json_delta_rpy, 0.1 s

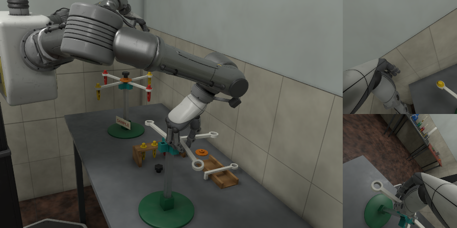R 306 -600 291, 24 19 -95, -96 18 -20, 7, tips 17 38 134, 25 61 135, 7 61 135, -11 47 60. L 658 230 432, 0 0 -100, -100 0 0, 104, tips 9 10 133, 25 -112 135, 7 -113 135, -11 -113 131. Base. Camera -200 -1175 705, 57 72 -39, 80 -60 5

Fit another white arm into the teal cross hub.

{"right": {"position": {"x": 0.7, "y": 0.6, "z": -3.6}, "rotation": {"roll": -0.2, "pitch": 0.6, "yaw": 0.4}, "grip": 0.00}, "left": {"position": {"x": 0.3, "y": 0.0, "z": -0.2}}}
